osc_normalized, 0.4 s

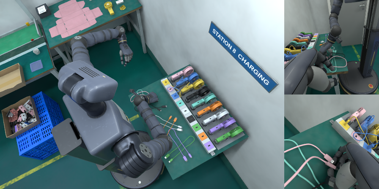R 355 161 -2, -1 5 -100, 99 14 0, 4, tips 18 33 107, 18 60 108, 6 43 74, -10 40 66, -22 39 60. L 329 436 190, -49 -24 -84, -13 97 -21, 8, tips 15 -30 124, 15 -63 125, 6 -43 74, -10 -40 66, -21 -39 60. Base. Camera 118 -368 1224, 15 44 -88, 82 -55 -14

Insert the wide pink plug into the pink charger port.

[0.006, 0.000, -0.007, 0.000, 0.000, 0.000, 1.00, 0.000, -0.006, -0.011, -0.001, -0.013, -0.009, 0.000, 0.000, 0.000, 0.000, 0.000, -0.007, -0.002, 0.000, -0.006, 0.000, 0.000, 0.000, 0.000, 0.000, 0.000, 0.84, 0.000, 0.000, 0.000, 0.000, 0.000, 0.000, 0.000, 0.000, 0.000, 0.000, 0.000, 0.000, 0.000, 0.000, 0.000, 0.000, 0.000, 0.000]
